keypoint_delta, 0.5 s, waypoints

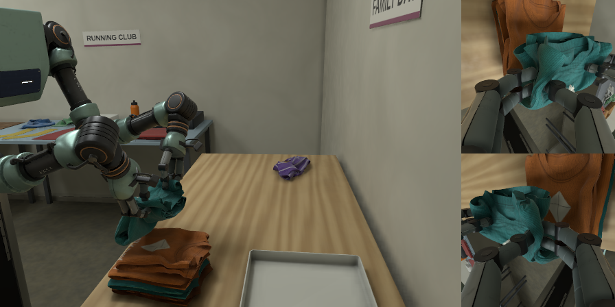R -214 346 777, 15 81 56, -21 58 -79, 2, tips 0 -10 143, 12 9 145, -12 10 145. L -181 347 902, -15 82 -56, -21 -58 -79, 1, tips 0 9 143, 12 -9 145, -12 -9 145. Base. Camera 565, -1 28 96, 100 3 0

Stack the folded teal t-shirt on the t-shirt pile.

R500500500498502497500497504t500519490i500485493m500484493 L500500501500502502499497495t500480489i500516493m500515493 B484423518
